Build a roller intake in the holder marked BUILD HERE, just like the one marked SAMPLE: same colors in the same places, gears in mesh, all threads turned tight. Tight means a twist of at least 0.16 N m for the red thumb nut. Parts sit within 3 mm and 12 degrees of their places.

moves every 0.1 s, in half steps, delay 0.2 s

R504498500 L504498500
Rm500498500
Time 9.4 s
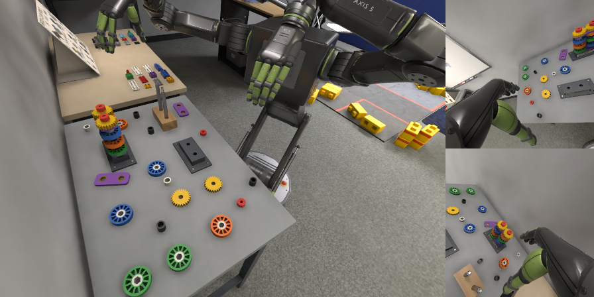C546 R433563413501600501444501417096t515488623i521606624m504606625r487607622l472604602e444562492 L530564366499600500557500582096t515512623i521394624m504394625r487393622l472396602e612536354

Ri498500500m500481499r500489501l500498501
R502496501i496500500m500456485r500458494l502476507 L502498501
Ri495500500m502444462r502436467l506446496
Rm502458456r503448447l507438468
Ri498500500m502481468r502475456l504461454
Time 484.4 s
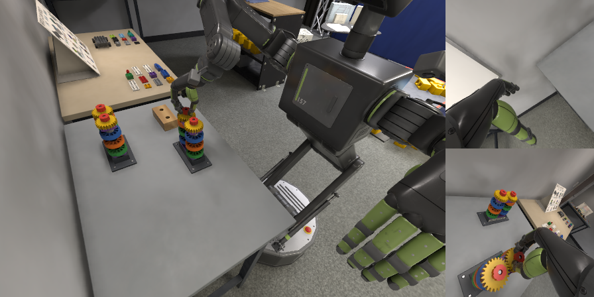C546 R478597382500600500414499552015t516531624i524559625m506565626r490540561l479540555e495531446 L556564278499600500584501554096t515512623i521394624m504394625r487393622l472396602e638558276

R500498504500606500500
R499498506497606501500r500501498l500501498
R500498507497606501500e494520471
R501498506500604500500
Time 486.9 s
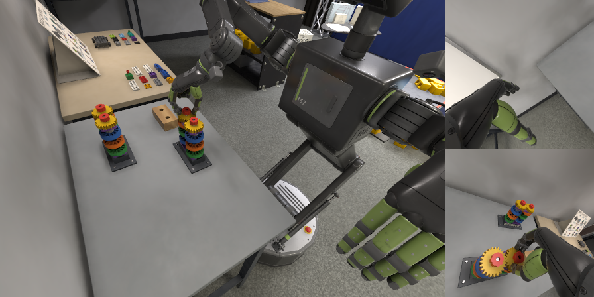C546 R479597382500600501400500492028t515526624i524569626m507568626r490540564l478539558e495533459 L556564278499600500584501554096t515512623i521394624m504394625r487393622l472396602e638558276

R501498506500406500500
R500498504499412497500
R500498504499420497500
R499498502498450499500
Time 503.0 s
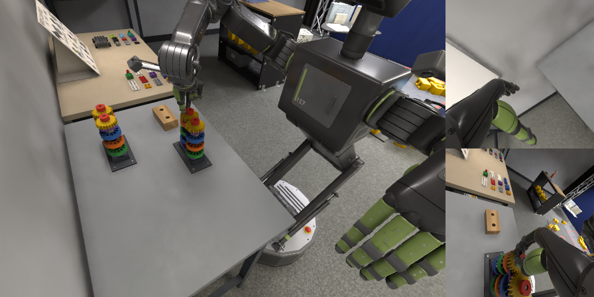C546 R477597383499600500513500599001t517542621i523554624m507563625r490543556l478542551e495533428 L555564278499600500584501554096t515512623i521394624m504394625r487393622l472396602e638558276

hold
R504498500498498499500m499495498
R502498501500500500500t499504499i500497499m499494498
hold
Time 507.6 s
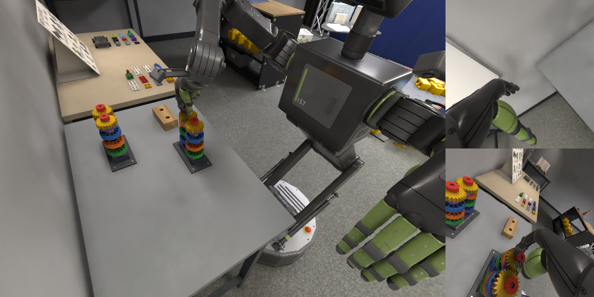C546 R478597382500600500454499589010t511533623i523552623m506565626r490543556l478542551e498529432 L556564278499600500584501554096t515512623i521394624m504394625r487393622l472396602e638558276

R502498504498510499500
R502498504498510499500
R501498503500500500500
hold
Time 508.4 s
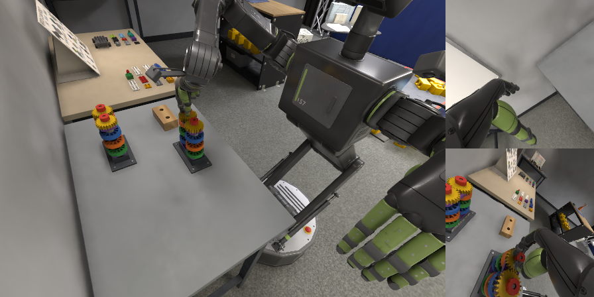C546 R478597382499600501460499592010t512533624i523552624m505565626r490543556l478542551e497529431 L556564278499600500584501554096t515512623i521394624m504394625r487393622l472396602e638558276

Rt511526490i499496498
Rt505513496i499498499m500490496
Rt499500500i500501500m500500501
Rt500498500i500502500m500502500
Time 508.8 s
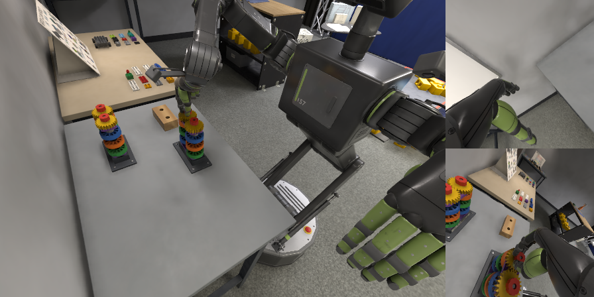C546 R478597382499600501460499592010t513533624i523552624m505565626r490543556l478542551e497529431 L556564278499600500584501554096t515512623i521394624m504394625r487393622l472396602e638558276

Rt500496500i500504500m500504500
Rt502489500i501516501m500511499r500498502l500499502
Rt502489500i501521501m500511498r500499504l501498503
Rt502493500i501522500m501505499r500498507l501498506
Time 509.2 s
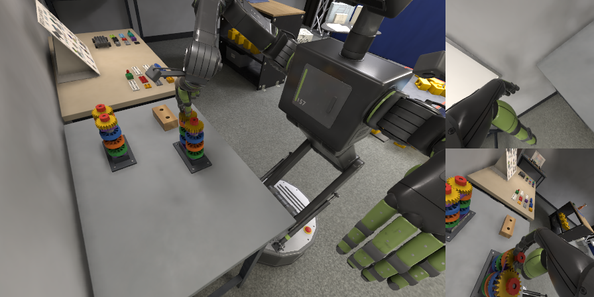C546 R478597382499600501460499592015t512530624i523553624m505568627r490543556l478542551e497529431 L556564278499600500584501554096t515512623i521394624m504394625r487393622l472396602e638558276

Ri500508500m501498499l500500504
Ri499500500m501495500r500500504l500500503
Ri499496501r500500502l500500502
Rr500500502
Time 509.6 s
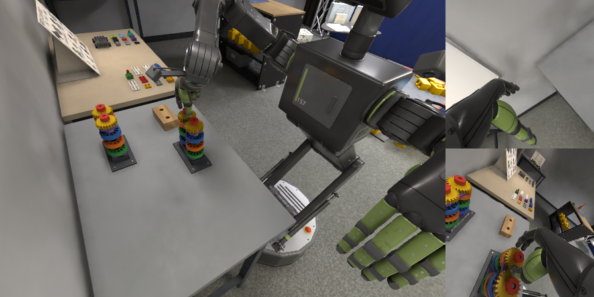C546 R478597382500600501460499592040t514521624i524576624m506576625r490541562l478540556e497529431 L556564278499600500584501554096t515512623i521394624m504394625r487393622l472396602e638558276

hold
R502498504r500500502l500500501
R505498508r500499501
R505498508498500499500r500499501
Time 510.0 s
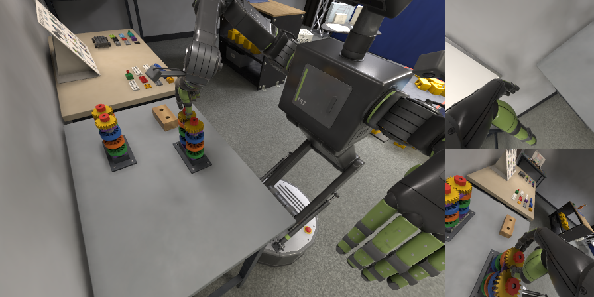C546 R478597382499600501460499592036t514521624i523572625m506572625r490541564l478540558e497529431 L556564278499600500584501554096t515512623i521394624m504394625r487393622l472396602e638558276

R506498506
R506498506l501499501
hold
hold
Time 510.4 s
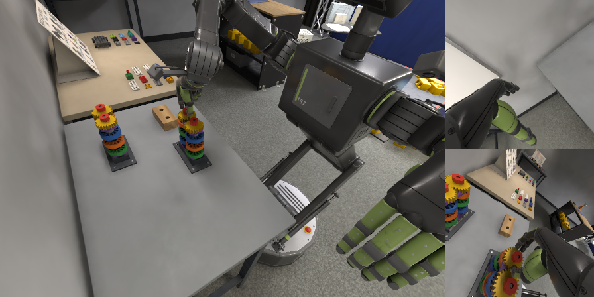C546 R479597383500600500460500592036t514521624i523572625m506572625r490540566l478540559e497529432 L556564278499600500584501554096t515512623i521394624m504394625r487393622l472396602e638558276

Ri500499500m500499500
Rt501504500i500495500m500496500
Rm500496500
Ri500495500m500496500
Rt500503500i500495500m500496500
Ri500495500m500496500
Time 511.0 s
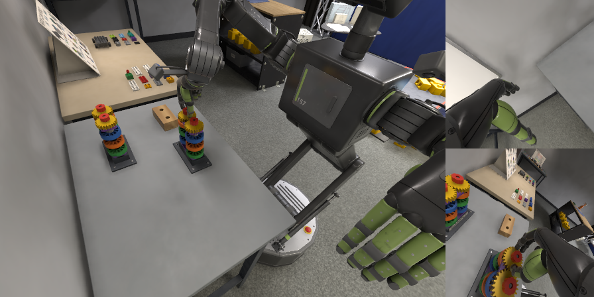C546 R479597383500600500460500592031t515523624i523569625m506569625r490540566l479539560e497529432 L556564278499600500584501554096t515512623i521394624m504394625r487393622l472396602e638558276

Rt500503500i500495500m500496500
Rt500503501i500494500m500496501
Rt500503500i500500499m500496500
Rt500499500i500501499m500495500
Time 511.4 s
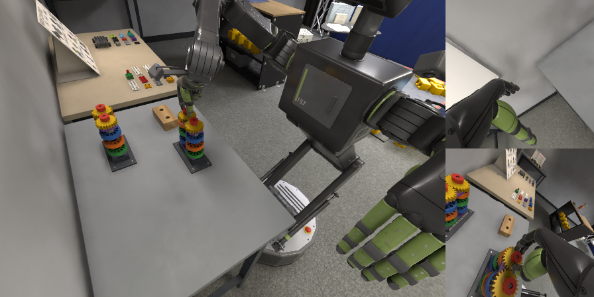C546 R479597383500600500460500592023t515526624i523563626m506565625r490540566l479539560e497529432 L556564278499600500584501554096t515512623i521394624m504394625r487393622l472396602e638558276

Rm500494500
Rt500501500m500499500
Rt500507499i500498500m500499499r500500499l500500499
Rr500500497l500500498
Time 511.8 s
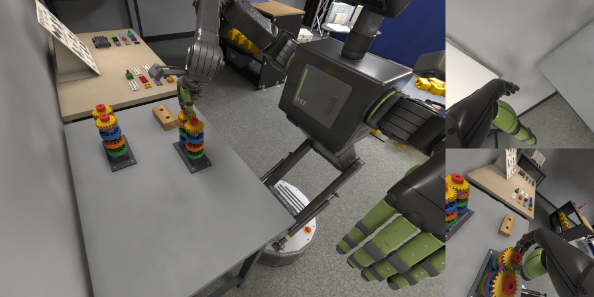C546 R479597383500600500460500592021t515526624i524563625m506560626r490540566l479539560e497529432 L556564278499600500584501554096t515512623i521394624m504394625r487393622l472396602e638558276

Rm500498499l501500497
Ri499497499m500496498r500500497
Rt500505499i499496499r500500497l501500497
Rt500506499r500500497
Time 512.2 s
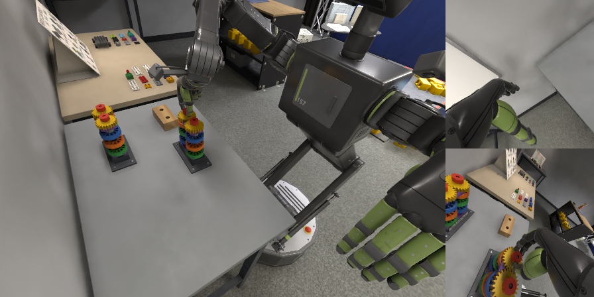C546 R479597383500600500460500592019t515528624i524563625m507561626r490540564l479539558e497529432 L556564278499600500584501554096t515512623i521394624m504394625r487393622l472396602e638558276

Rl500500498
R499498502t500507498r500501498l500501498
R497498501
R496498502
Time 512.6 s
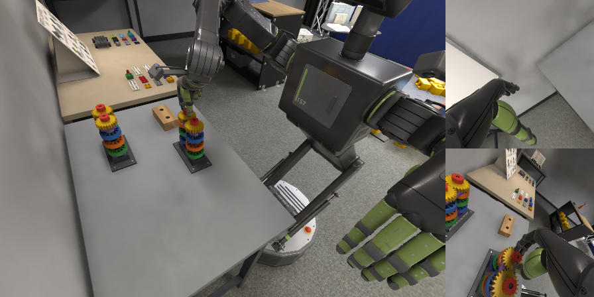C546 R479597383500600500460500592018t515528624i523563625m507560625r490540560l479539555e497529432 L556564278499600500584501554096t515512623i521394624m504394625r487393622l472396602e638558276

R496498502r500501498l500501499
R497498501
R497498501
hold
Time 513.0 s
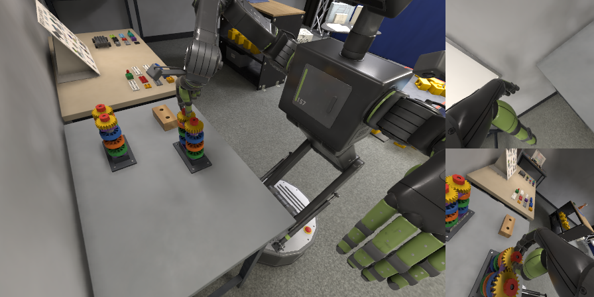C546 R479597383500600500460500592018t515528624i523563625m507560625r490541558l479540553e497529432 L556564278499600500584501554096t515512623i521394624m504394625r487393622l472396602e638558276

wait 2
R500498504t501507499i500496499r499501499l500501499
hold
R501498506
R501498506
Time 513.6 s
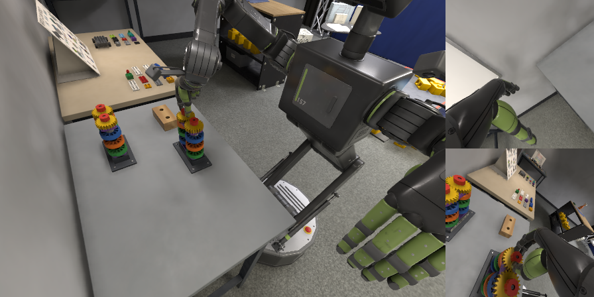C546 R478597382500600500460500592018t515528624i523562625m507560625r490542558l478541552e497529432 L556564278499600500584501554096t515512623i521394624m504394625r487393622l472396602e638558276

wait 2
Rt501505499i499497499m499498499
Rt500502500i500499500m500499500
Rt500499500i500501500m500501500
Rt500497500i500503500m501503500
R501498503t500495500i500505500m500506500
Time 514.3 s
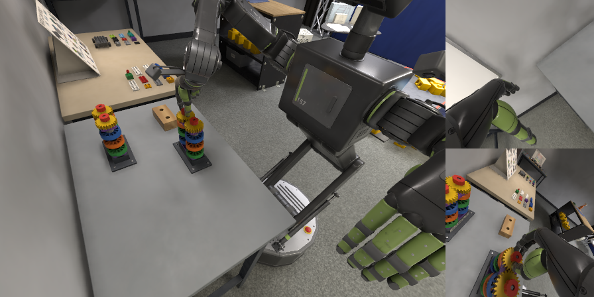C546 R478597383500600500460500592019t515528625i524563625m506560625r490542557l478542552e497529432 L556564278499600500584501554096t515512623i521394624m504394625r487393622l472396602e638558276

Rt500489500i500511500m500514500r500499504l500500502
Rt500493500m500512500l501498505
R501498503t500496500m500508500l500499504
Rr501498504
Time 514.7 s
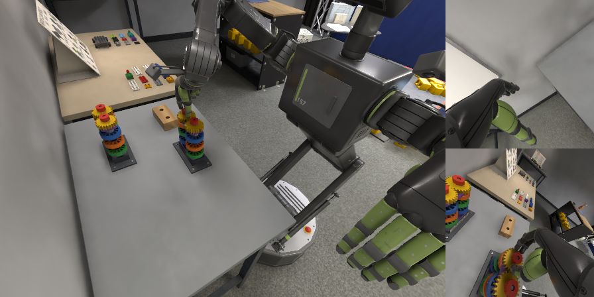C546 R478597383500600500460500592035t515520625i524570625m507570625r490541559l478542553e497529432 L556564278499600500584501554096t515512623i521394624m504394625r487393622l472396602e638558276

Rt500501500l500500502
R501494503r500499503
R501480503r500501503l501499503
R502464504r500500502l500500501
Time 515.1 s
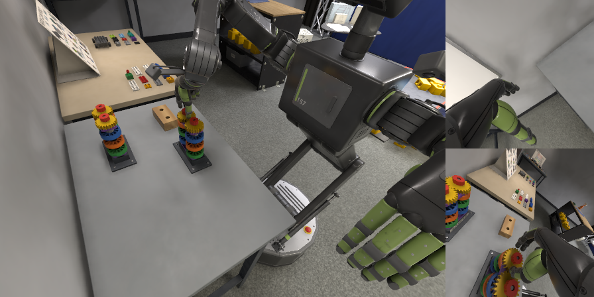C546 R478597383500600500460500592041t515519625i524574625m507575625r491539563l478540557e497529432 L556564278499600500584501554096t515512623i521394624m504394625r487393622l472396602e638558276

R512454507r500501502l500500501e520472505
R527448510l500499501e534456507
R549448516e535454512
R566450522e533458518
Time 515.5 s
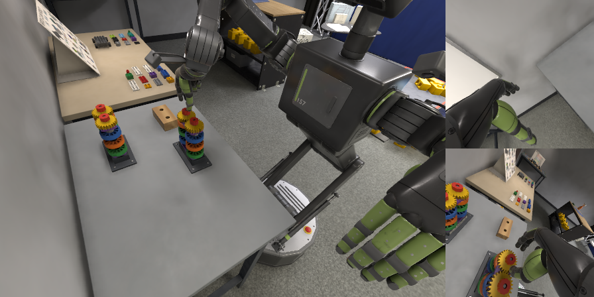C546 R480589384500600500460500592040t515519625i524574625m507575625r490540566l478540559e500526433 L555564278499600500584501554096t515512623i521394624m504394625r487393622l472396602e638558276

R570460524e542456519
R568472523e543460514
R555484517e530474509
R541492513
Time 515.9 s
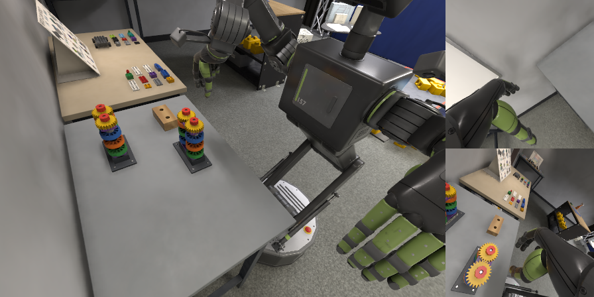C546 R494579387499600500460500592040t515519625i524575625m507575625r490541566l478539560e508515437 L556564278499600500584501554096t515512623i521394624m504394625r487393622l472396602e638558276

R524496510
R513498506
R507498504
hold
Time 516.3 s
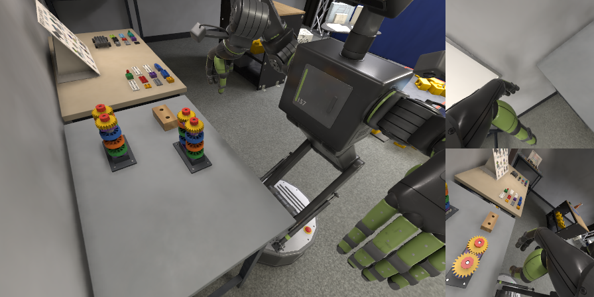C546 R501578390500600500460500592040t515519625i524575625m507575625r490541566l478539560e513511440 L556564278499600500584501554096t515512623i521394624m504394625r487393622l472396602e638558276

hold
hold
hold
hold
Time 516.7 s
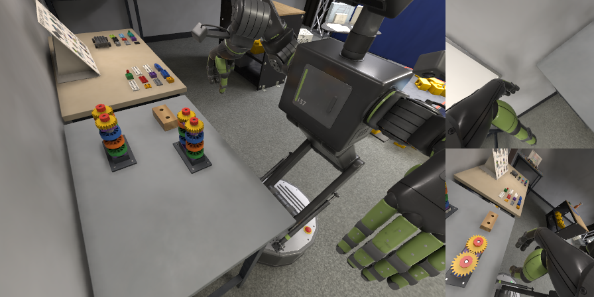C546 R502578390500600500460500592040t515519625i524575625m507575625r490541566l478539560e513511440 L556564278499600500584501554096t515512623i521394624m504394625r487393622l472396602e638558276

hold
hold
hold
hold
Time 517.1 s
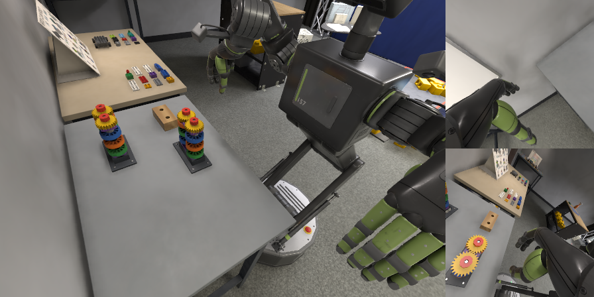C546 R502578390500600500460500592040t515519625i524574625m507575625r490541566l478539560e513511440 L556564278499600500584501554096t515512623i521394624m504394625r487393622l472396602e638558276

done
